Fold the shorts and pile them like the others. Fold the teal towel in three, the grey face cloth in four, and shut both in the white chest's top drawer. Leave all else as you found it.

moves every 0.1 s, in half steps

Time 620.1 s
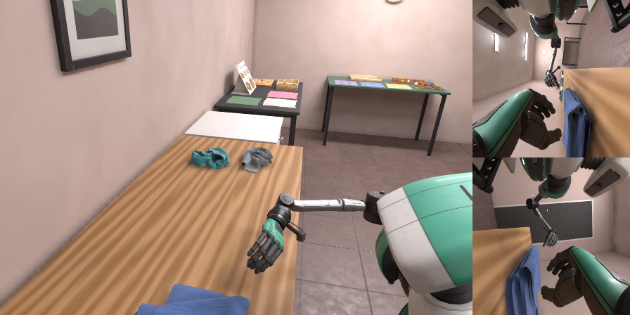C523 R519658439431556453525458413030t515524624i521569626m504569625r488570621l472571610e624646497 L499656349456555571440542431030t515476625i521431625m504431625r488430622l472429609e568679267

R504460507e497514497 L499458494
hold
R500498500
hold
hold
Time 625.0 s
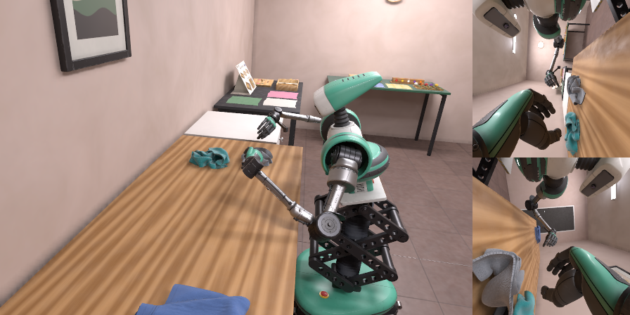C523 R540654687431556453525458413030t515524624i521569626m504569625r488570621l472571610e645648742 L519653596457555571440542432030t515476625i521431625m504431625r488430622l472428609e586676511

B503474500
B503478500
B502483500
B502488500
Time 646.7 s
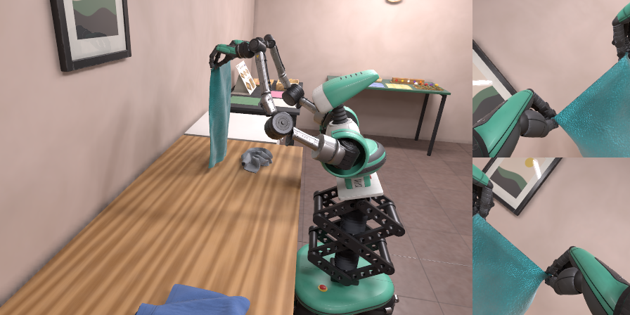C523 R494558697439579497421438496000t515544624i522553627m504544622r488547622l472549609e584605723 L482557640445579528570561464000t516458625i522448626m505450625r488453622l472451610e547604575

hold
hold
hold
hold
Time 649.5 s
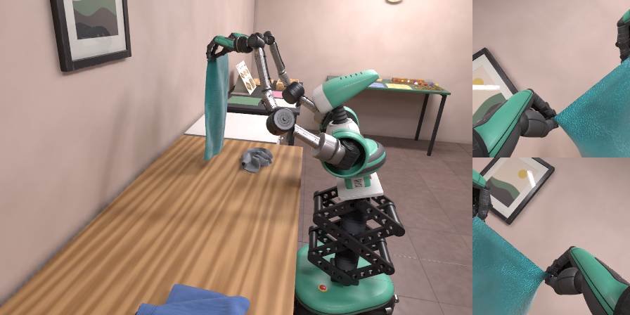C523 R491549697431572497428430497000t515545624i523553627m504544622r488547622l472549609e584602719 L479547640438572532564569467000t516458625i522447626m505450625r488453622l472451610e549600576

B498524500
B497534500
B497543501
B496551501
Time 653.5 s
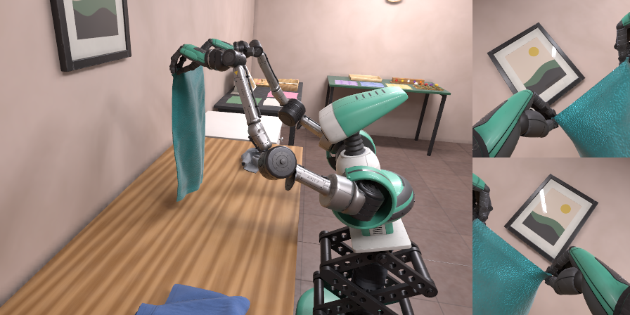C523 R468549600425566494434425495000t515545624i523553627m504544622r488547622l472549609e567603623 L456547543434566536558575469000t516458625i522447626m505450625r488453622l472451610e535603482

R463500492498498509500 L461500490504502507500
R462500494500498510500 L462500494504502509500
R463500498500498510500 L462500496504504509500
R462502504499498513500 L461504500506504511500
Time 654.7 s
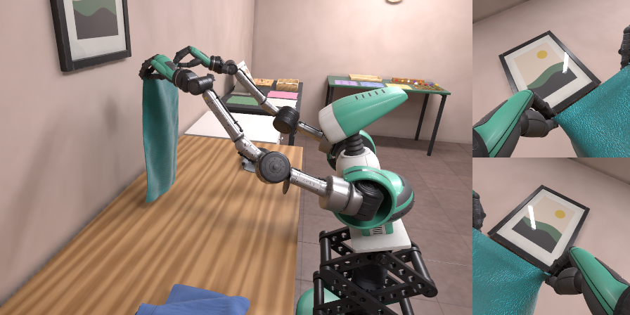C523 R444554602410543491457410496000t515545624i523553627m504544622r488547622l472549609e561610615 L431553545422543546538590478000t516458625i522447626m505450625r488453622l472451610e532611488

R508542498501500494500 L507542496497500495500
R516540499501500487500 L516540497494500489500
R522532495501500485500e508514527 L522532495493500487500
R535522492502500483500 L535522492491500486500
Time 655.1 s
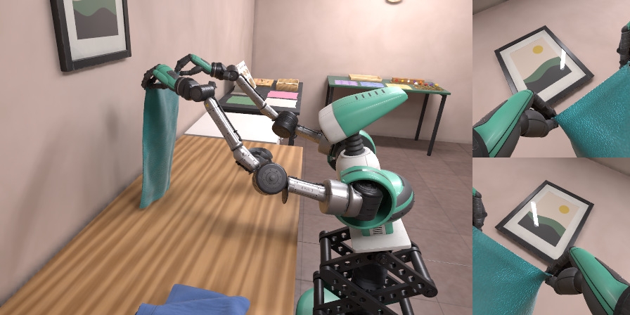C523 R446562601413549491451413495000t515545624i523553627m504544622r488547622l472549609e561616620 L434561545425549544543587475000t516458625i522447626m505450625r488453622l472451610e530617484

R547518490502500481500 L545518490491500486500
R553516489502500481500 L552514487491500486500e499510465
R551518491502500483500 L550516487492500483500
R547520490501498485500 L547520490493500485500
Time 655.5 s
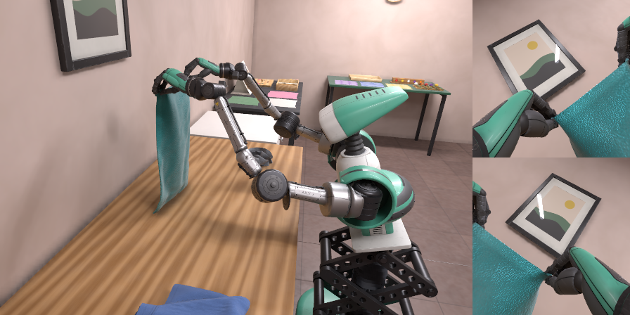C523 R456566599420559493441419494000t515545624i523554627m504544622r488547622l472549609e564618626 L443565542430559540551581470000t516458625i522447626m505450625r488453622l472451610e530620478

R541526491501498487500 L541526493493502487500
R538530494501500487500 L537528492494502491500
R537532492502500489500 L537532490496500491500
R537532492500500490500 L537532490496500491500
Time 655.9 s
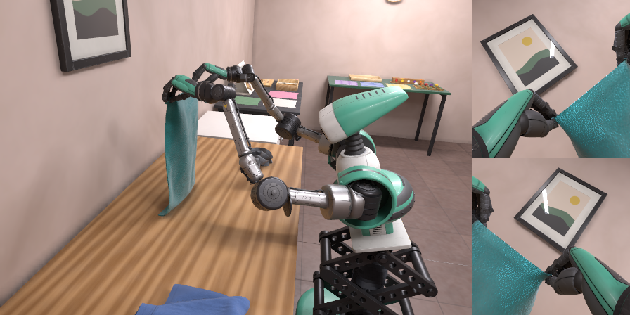C523 R463573598425565493435424493000t515545624i523554627m504544622r488547622l472549609e566622631 L451572541435566538557576467000t516458625i522447626m505450625r488453622l472451610e530625473

R537534492500500490500 L537534492494500491500
R535536492501498487500 L535534492494500491500
R533538493502498489500 L535538492494500491500
R533538493502500489500 L533538491496502491500
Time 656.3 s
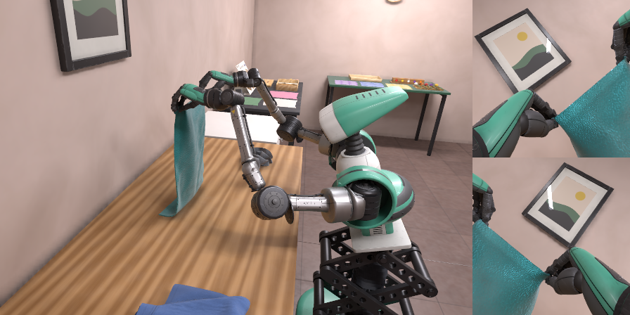C523 R471580596430571493430429492000t515545624i523554627m504544622r488547622l472549609e569626635 L459579539439571535561571465000t516458625i522447626m505450625r488453622l472451610e530629468

R533538493500500490500 L533538493496502491500
R535538492502500489500 L533536493496500489500
R536538494502500489500 L536536494494500491500
R536536494502500489500e519510521 L535536492494500491500
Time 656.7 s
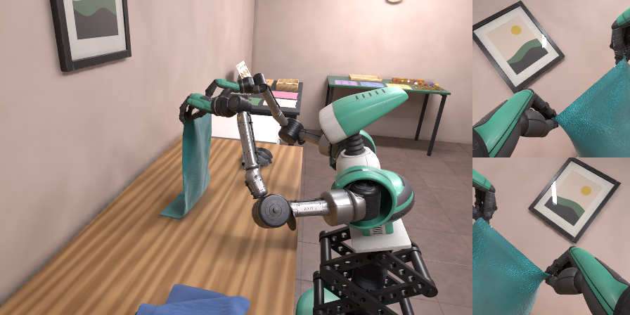C523 R478589595434575494425434492000t515546624i523554627m504544622r488547622l472549609e572630639 L465587538443575533565566462000t516458625i522447626m505450625r488453622l472451610e531634465

R535534492500500490500t505534480 L535534492496500493500
R535534492500500492500 L535534492496500493500e507514474
R535534492500500492500 L537534492496500493500
R535534492500500492500 L535534492496502493500
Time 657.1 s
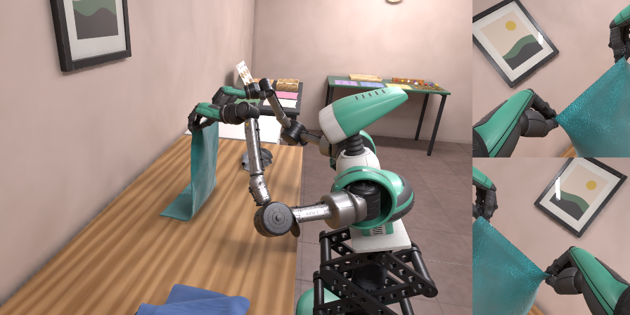C523 R485596593439579494422438492000t515546624i523554627m504544622r488547622l472549609e575633643 L473595536447579531568562461000t516458625i522447626m505450625r488453622l472451610e532637460

R535534490500498492500 L535532492496502493500
R535534492500498492500 L535532490496500493500
R535532492503500493500 L535534492494500493500
R534532495503500493500 L535532492494500493500
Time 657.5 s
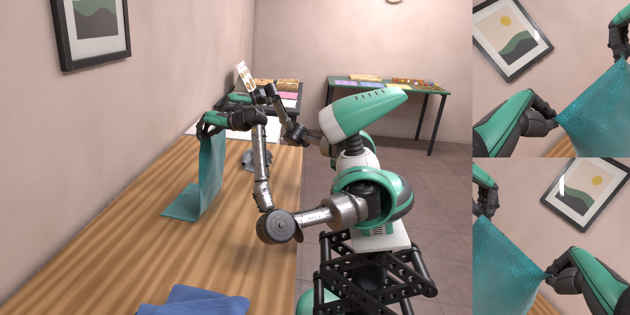C523 R492603592443582494419442492000t515546624i523554627m504544622r488547622l472549609e578636646 L480602535450582529571558459000t516458625i522447626m505450625r488453622l472451610e534641456

R533534493500500492500 L533532493496500493500
R533534493500500492500 L533532493496500493500
R533532493500500492500e519504514 L533532493496500493500
R531532493500500492500 L533530493497500495500
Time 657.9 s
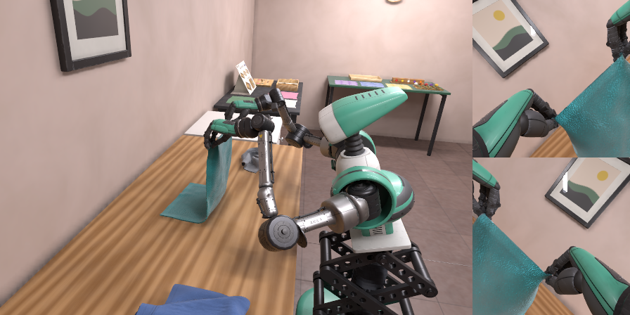C523 R499610590447585495416447491000t515546624i523554627m504544622r488547622l472549609e582638648 L486609533454585527573553458000t516458625i522447626m505449625r488453622l472451610e536644453

R531530493500500492500 L531530493497500495500
R531530493502500491500 L529532494496500493500
R529530494502500491500 L529532494496502491500
R529532494500500492500 L529530494494502491500
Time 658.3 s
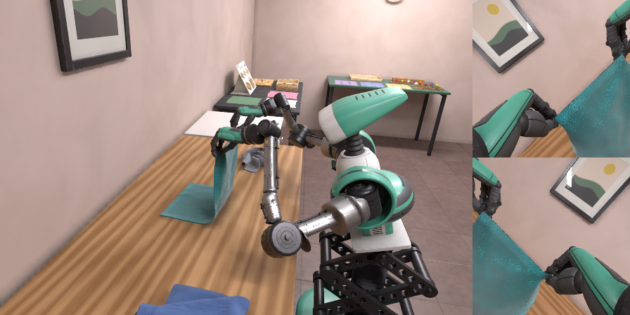C523 R505617589452587495413451491000t515546623i523554627m504544622r488547622l472549609e585639650 L493615532458587525575549456000t516458625i522447626m505449625r488453622l472451610e538647450

R529530494500500490500 L529530494494500491500
R529530494502500489500 L529528494494500491500
R527528494502500489500 L529528494496500491500
R527528494502500491500 L527528494496500491500
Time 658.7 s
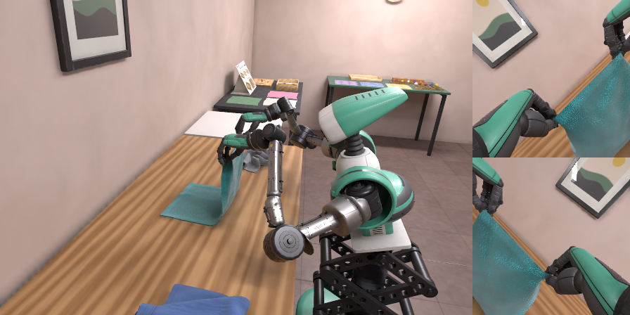C523 R511623587457590496410457491000t515546623i523554627m504544622r488547622l472549609e588641652 L499622530463590522578543454000t516458625i522447626m505449626r488453622l472451610e539648448

R525528495500500490500 L525528495496500493500
R525528495500500490500 L525526495494500493500
R525528495500500492500 L526526496494500493500
R525526495502500491500 L526526496496500491500
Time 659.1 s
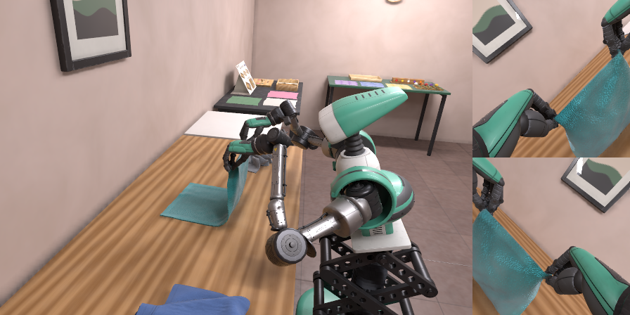C523 R516629586463593496408463491000t515546623i523554627m504544622r488547622l472549609e590642653 L504628529468593519580537453000t516458625i522447626m505449626r488453622l472451610e541650446

R523526495502500491500 L525526495496500491500
R523526495500500492500 L523526493496500493500
R522524495500500492500 L522524495497500495500
R514514497 L514514497497500497500
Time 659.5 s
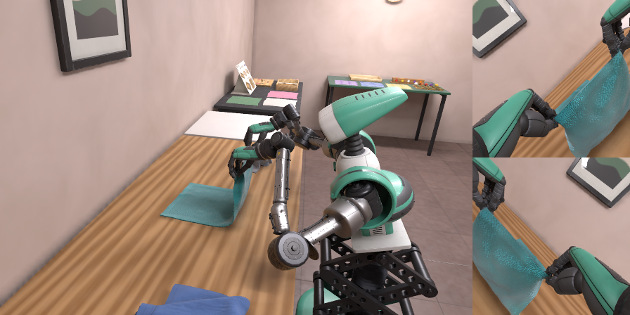C523 R521634585468595497406468491000t515546623i523554627m504544622r488547622l472549609e592643654 L509633528472595517582532453000t516458625i522447626m505449626r488453622l472451610e542652444

hold
hold
hold
hold
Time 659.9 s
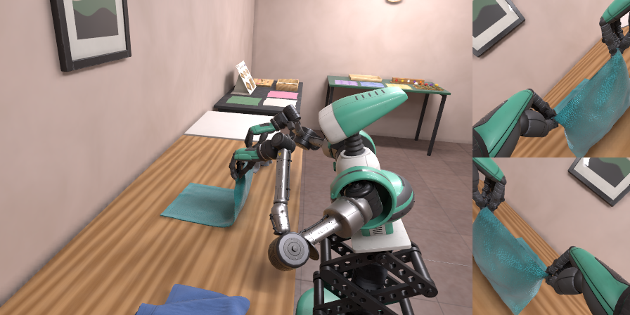C523 R522635585469595497405469491000t515546623i523554627m504544622r488547622l472549609e592643654 L510634528473595516582531452000t516458625i522447626m505449626r488453622l472451610e542652444

hold
R500500502 L500500502
hold
hold
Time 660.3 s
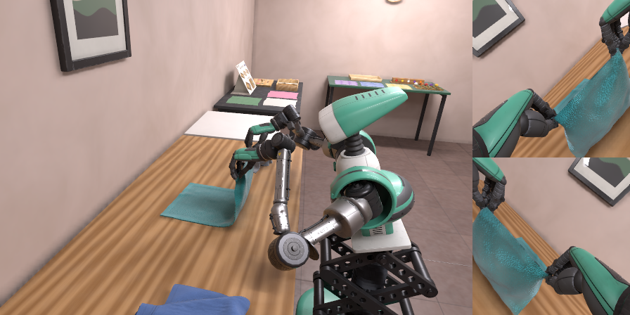C523 R522635585469595497405469491000t515546623i523554627m504544622r488547622l472549609e592643654 L510634528473595516582531452000t516458625i522447626m505449626r488453622l472451610e542652444

hold
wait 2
R506506499501500496500 L506506499497500497500
R512514497500500492500 L512514497496500493500
R518520496502500489500 L518520498496500491500
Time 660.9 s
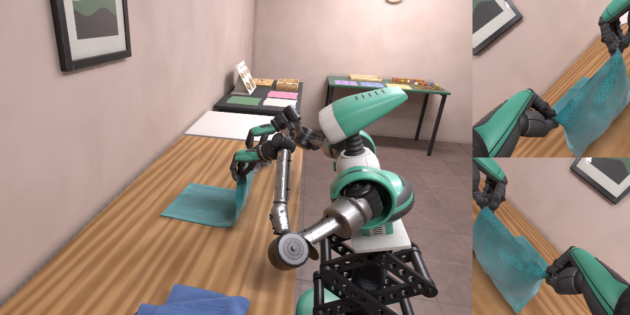C523 R523637585471596497405471490000t515546623i523554627m504544622r488547622l472549609e592644654 L511635528475596514583529452000t516458625i522447626m505449626r488453622l472451610e542652445

R520522498502500489500 L520522498496500491500
R520522496502500489500 L520522498494502489500e503498495
R520522496501500487500 L520522498494502489500
R518520496502500489500 L518520498494500491500
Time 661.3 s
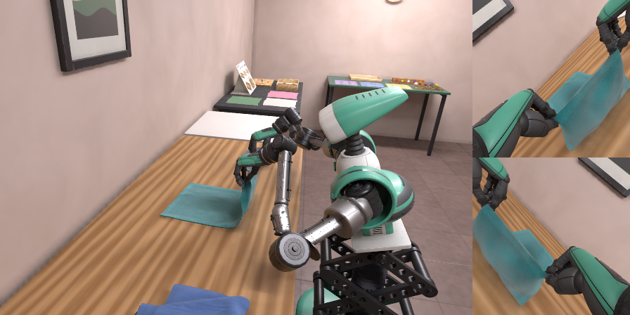C523 R527642584480598498403480490000t515546623i523554627m504544622r488547622l472549609e592644654 L515641528483598511584520450000t516457625i522447626m505449626r488453622l472451610e543652444

R516520497500500492500 L516520497494500493500e504494491
R510512500501500494500 L510512498497500495500e504490489
hold
hold
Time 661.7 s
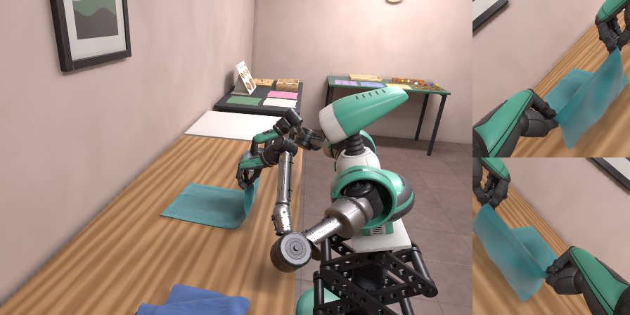C523 R529644584483599499402483490000t515546623i523554627m504544622r488547622l472549609e593644654 L517643527485599509585517450000t516457625i522447626m505449626r488453622l472451610e543651443

hold
hold
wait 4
R492504502499502496500 L488506503497500497500
R482512502501504494500 L478512505497500495500
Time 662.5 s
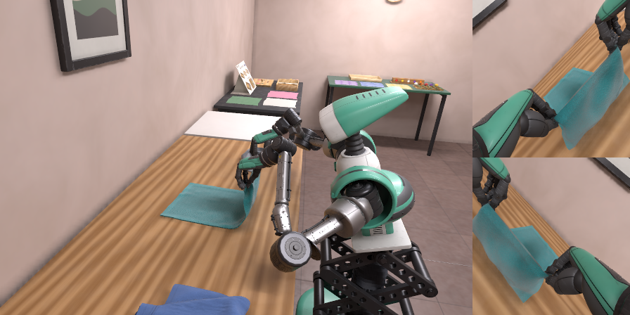C523 R529644584484599499402484490000t515546623i523554627m504544622r488547622l472549609e592644654 L516643527486599508585516450000t516457625i522447626m505449626r488453622l472451610e543651443

R476516503500504490500 L471516506496498491500
R474518504500504490500 L471516506496498491500
R475516505500506490500 L471516506494498491500
R475518505500506490500 L471518506494500491500
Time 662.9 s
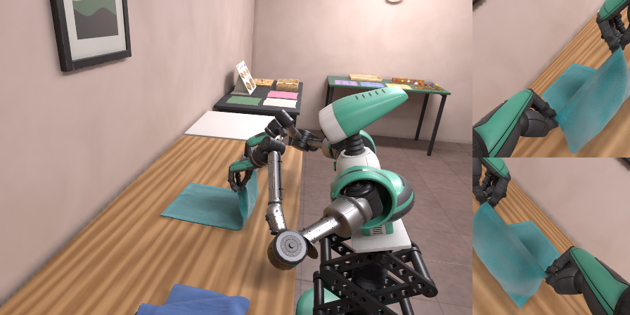C523 R523648585492600499400492494000t515546623i523554627m504544622r488547622l472549609e589645651 L510647529493600504587508451000t516457625i522447626m505449626r488453622l472451610e541651446

R475518505500506490500 L469520507494498491500
R473520506501506487500 L469522507494498489500
R470522504501506487500 L469524509494500489500
R470524504501504487500 L469524507494500491500
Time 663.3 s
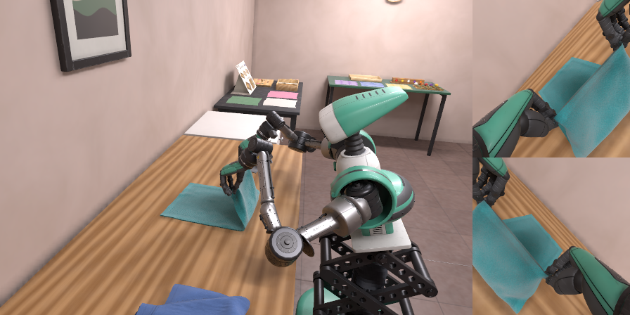C523 R518653586501600500400501498000t515546623i523554627m504544622r488547622l472549609e585646649 L504652530501600500587499451000t516457625i522447626m505449626r488453622l472451610e540652449

R470524504500502490500 L467526507494500491500
R471524506500502490500 L467526507494500491500
R471528506499502488500 L467528509494502489500
R471528506499502488500 L469528509496502489500
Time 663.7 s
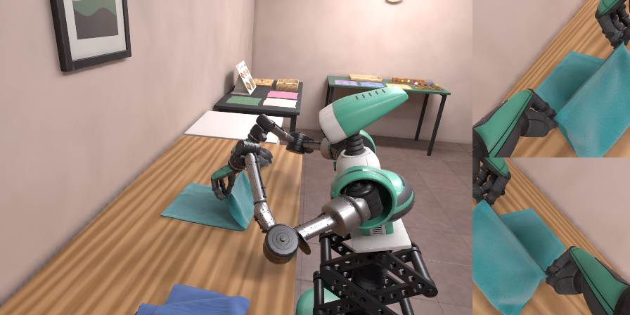C523 R512658587509600500400509499000t514546623i523554627m504544622r488547622l472549609e582647646 L497657532508600495586491451000t516457625i522447626m505449626r488453622l472451610e538652453

R471528506499502488500 L469528507496502489500
R471528506500502490500 L469528507494502491500
R470530504502502489500 L469528507494502491500
R472530504501502487500e485498487 L471530508494502491500
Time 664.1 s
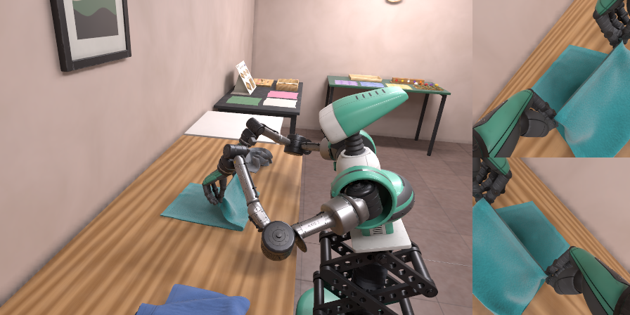C523 R506665589517598500402517501000t514546623i523554627m504544622r488547622l472549609e578649643 L491663533515598491585483450000t516457625i522447626m505449626r488453622l472451610e536653457

R473530506499500488500 L471530506494500489500
R473528506499500488500 L471530506494500489500
R473528506499500488500 L473530506494500489500
R474528504499502488500 L473528508494502491500
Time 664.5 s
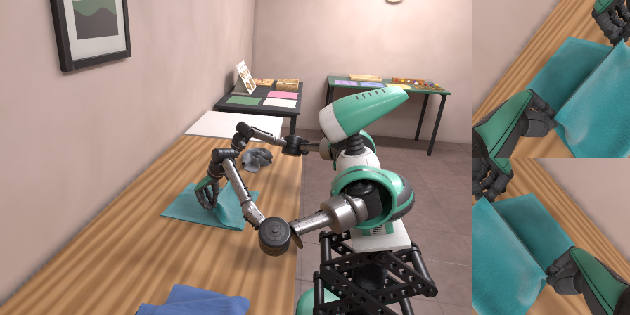C523 R502670590525597499403525501000t514546623i523554627m504544622r488547622l472549609e575648640 L486669534522597487583475450000t516457625i522447626m505449626r488453622l472451610e535653462

R476528503500502490500 L475528505494502491500
R478528503500502490500 L477528507494500491500
R478526505500500490500 L481528506494500491500
R480528504501500487500 L483528506494500489500
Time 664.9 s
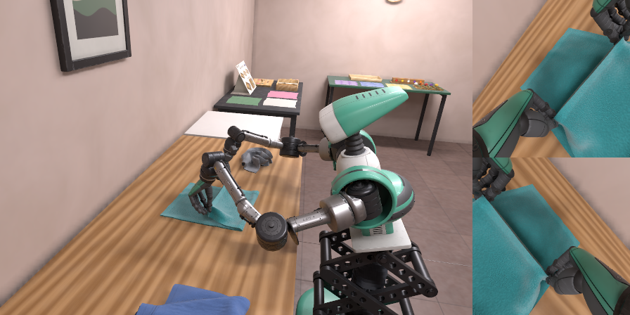C523 R497676591534594499406534501000t514547623i523554627m504544622r488547622l472549609e572649636 L481675535529594483580466451000t516457625i522447626m505449626r488453622l472451610e533652468

R484528503501500487500 L484528503494500489500
R488526501499500488500 L486526503494500489500
R494516499 L492516502
R498506500
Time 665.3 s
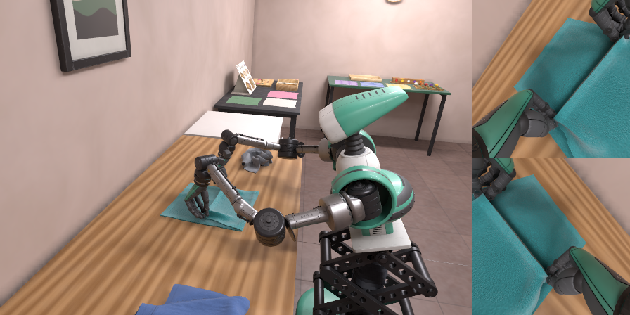C523 R495681591540591499409540501000t514547623i523554627m504545622r488547622l472549609e569650632 L478679536535591479578459453000t516457625i522447626m505449626r488453622l472451610e532652473

hold
hold
hold
R498498500t505529484i496476489m501498499r500502500l500502500 L498498500t504467482i497522490m499508495r500498500l499498500
R494496501t503509494i498491496m500508501r499511501l498508501 L496496501t501486493i498507496m499498498r499489501l498491501
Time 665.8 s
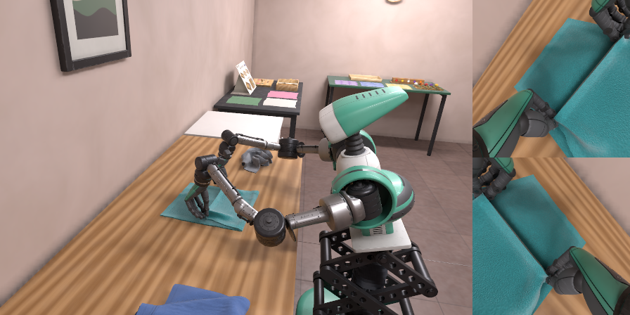C523 R495681591540592499408540501000t514547623i523554627m504545622r488547622l472550609e569650632 L478679536535592479578460453000t516457625i522447626m505449626r488453622l472451610e532652473

R494494501t501485501i498509499m499516503r500515500l499518501 L494494501t500510499i499490500m499485500r499478502l499482500
R494496501t501478502i499514499m499522504r500517501l500519500 L494496501t500519500i500485500m500487500r500485500l501481500
R494496501t501475502i498516498m499517503r501510499l502512499 L494496501t500521501i500482500m500485500r501493498
R492496502t501484501i499511498m501514501r500508499l502506499 L494496501t500513501i500491499m500493500r501495498l501493499
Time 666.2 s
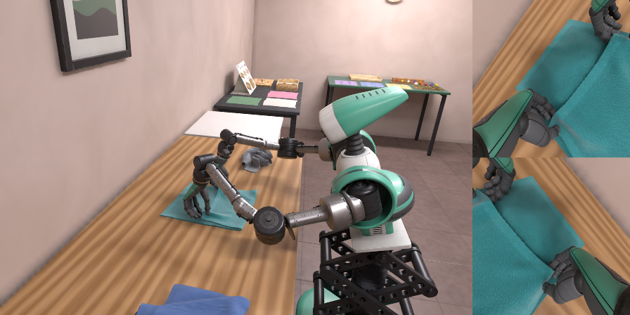C523 R493680591540592499408540501024t515528624i521568626m503565625r487565622l472569609e568649631 L477679536535591479578460453024t515473624i521432626m504434625r487435622l472431610e532651474

R494494501t500495500i499507498m502509500 L494494501t500503500i500498499
R494494501t500501500r500503500 L494494501
R493488504i499500500l500501500 L492488502
R491482506 L489482498
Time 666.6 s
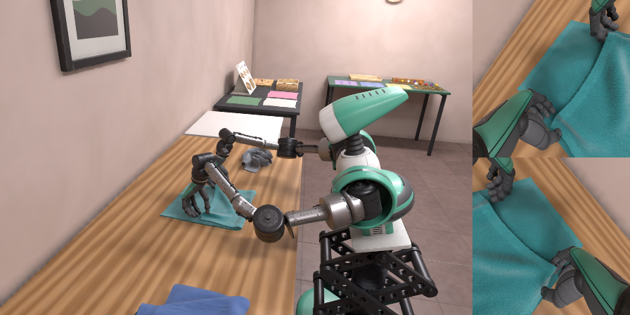C523 R492679592540592499408540501036t515523624i521575624m504573625r487569621l473571609e567648630 L476678536535591479578460453030t515476624i521430625m504430625r488431621l472428609e532650475

R491472508i499497501m501500500 L487474497
R490468508i499495501 L485468495
R482460512m501499500 L481460496
R475458516i500494500m500499500 L473458498
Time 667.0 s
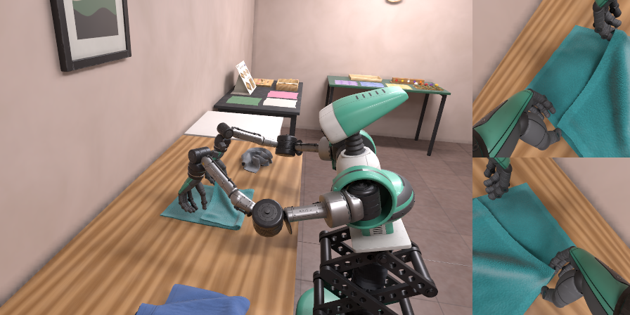C523 R489673594540592499408540501033t515524624i521573626m504571625r488570621l473572609e565644629 L472671535535591479578460453030t515476624i521430625m504430625r488430621l472428609e530645477

R463460518m500499500 L461460500
R457468518i500495499 L453468500
R470482511 L467480501
Ri499496500m500501501
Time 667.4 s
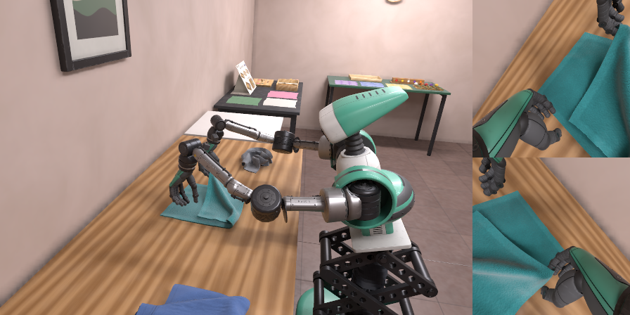C523 R482666597540591498409540501030t515524624i521569625m504569625r488570621l473572609e561638623 L465665535535591479578459453030t515476624i521430625m504430625r488430621l472428609e529637485

L498498500
R500498500500500500500
R500498500
hold
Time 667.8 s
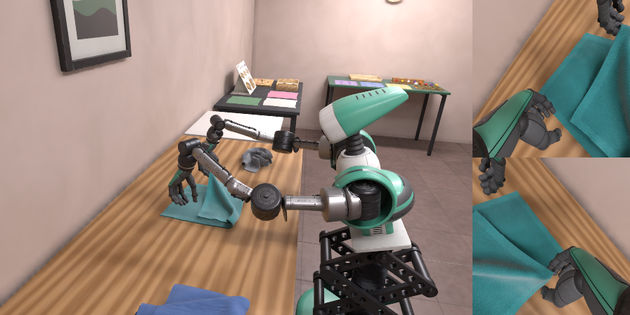C523 R482666597540591499409540501030t515524624i521569626m504568625r488570621l473572609e561638623 L464665536535592479578460453030t515476624i521430625m504430625r488430621l472428609e529637485

Rm500503501
Ri500498499
Li500499500
Lt499506502i499492502m500507496r500503499l500501500
Lt499519502i497479502m501521481r500517489l502511497
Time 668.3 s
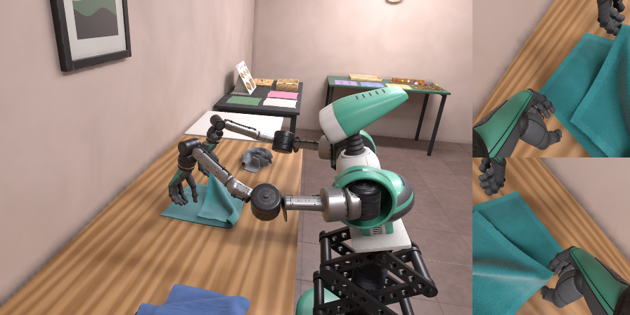C523 R482666597540591499409540501030t515524624i521568625m504570626r488570621l473572609e561638623 L464665536535592479578460453034t515480626i520425627m504435622r488433620l473429609e529637485

Rm500502500 Lt500529500i496474500m502523465r502528471l506527485
Lt500528497i495474496m502515462r502524453l507532463
Ri500500499 Lt501518496m501505471r502510459l503519461
Rm501500499 Lr500502480l500505470
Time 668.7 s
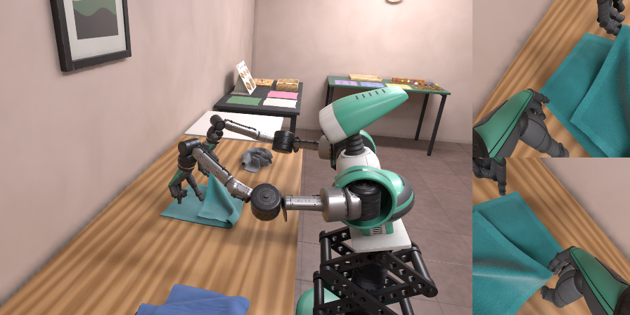C523 R482666597540591499409540501031t515524624i521568625m504571626r488570621l473572609e561638623 L464665536535592479578460453068t515509624i515396624m506456581r490461574l479462574e529637485

Lm500501494r500500496l500499487
Lm500500498r500500498
Ri500501501m500499500 Lr500500498l501500498
Lr500500498
Lr500499499l500500499
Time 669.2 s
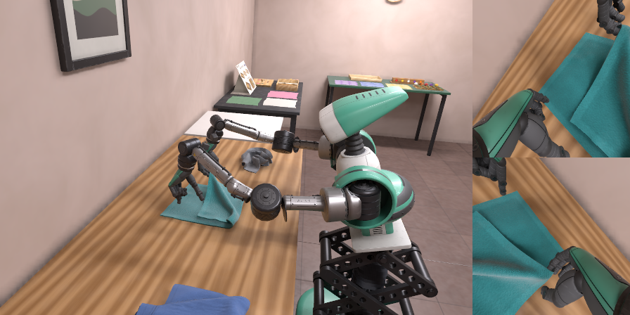C523 R482666597540591499409540501031t515524624i521568625m504571625r488570621l473572609e561638623 L464665535535592479578460453071t515512623i515394624m506456575r490461567l479461560e529637485

Ri499501501m500498500 Lr500499499
hold
Rm500498500
Ri500502500m500497499
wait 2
Ri500502500
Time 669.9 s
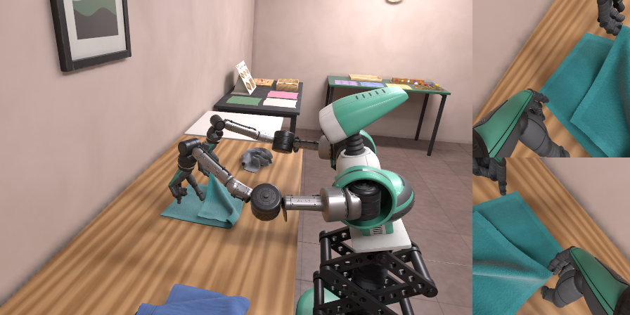C523 R482666597540591499409540501030t515524624i521569625m504569625r488570621l473572609e561638623 L464665536535592479578460453071t516512623i515394624m506456575r490460566l479461560e529637485

hold
hold
hold
hold
Rm500499500
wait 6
Rm501500500
Lt499496501i500501500
L504500499500498502500t499487502i500506502
L510502500501496506500t500482502i500511502
Ri501500500 L515504501504496507500t500485501i500515501
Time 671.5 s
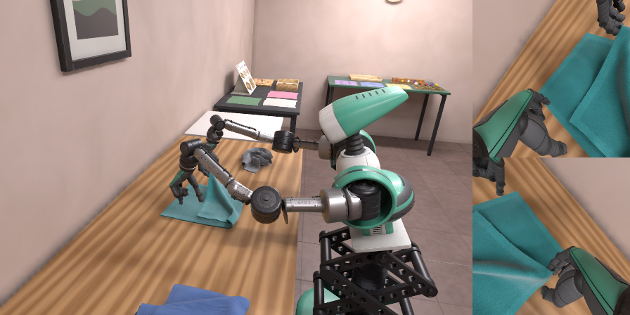C523 R482666597540591499409540501031t515524624i521570625m504569625r488570621l473572609e561638623 L465665536533593480580462454052t515497625i515404626m506456575r490460566l479461560e529639483

L515504501504494509500t500489500i500511500
L515506501506494509500t500489499i500509499
Ri499500500 L516506501506494509500t500486500i500511500
Rm499500500 L516508501506494511500t500488500i500512500e505520464
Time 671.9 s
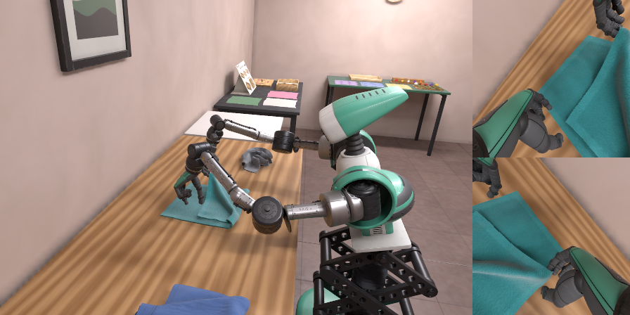C523 R482666597540591499409540501031t515524624i521570625m505569625r488570621l473572609e561638623 L468667536527595485584469456030t515482624i515419625m506456575r490460566l479461560e530644477

L516508501504492511500t500490500i500512500
L516510501504492511500t500497500i500512500
Ri500499500 L516510501506494511500t501496499i501507499m500500499r500500499l500500499
L516510501506494511500t500502500i500501500
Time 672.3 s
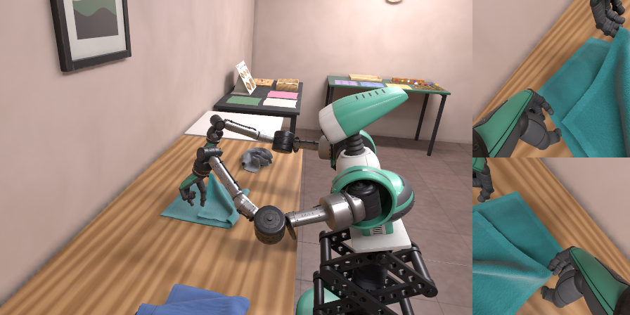C523 R482666597540591499409540501031t515524624i521570625m504569625r488570621l473572609e561638623 L471669536520598490588478459016t515475624i516431625m506456574r490460566l478461559e532648470

L516510501506492511500t500501500i500501500
L515510501504492511500t501488497i501514497m500500499r500500499l501500499
L513510501504494511500t500498500i500502500m500500501r500500501l500500501
L512512499504494509500t500491498i500508498m500500499r500500499l500499500
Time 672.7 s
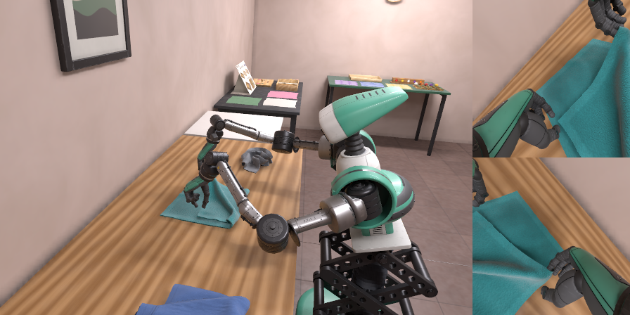C523 R482666597540591499409540501030t515524624i521569626m504569625r488570621l473572609e561638623 L474671537512599494592487463009t516471623i516436624m506456574r490460566l479461559e534652465

Rm501500501 L512514499504496507500t499505501i499494501m500500501r500500501l500500501
Ri499499500 L510514500504496507500
Rm501501500 L510514500504496507500
L510514500504496507500t500502501
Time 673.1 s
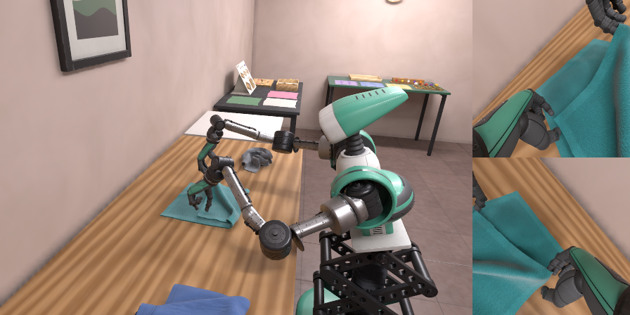C523 R482666597540591499409540501030t515524624i521569626m504569626r488570621l473572609e561638623 L475674537507600497593492465014t515474624i515433625m506456574r490460566l479461560e536655462

L508514500502496508500
Rm500501500 L508514500501496506500
L506514501501498506500
L506514499501498506500
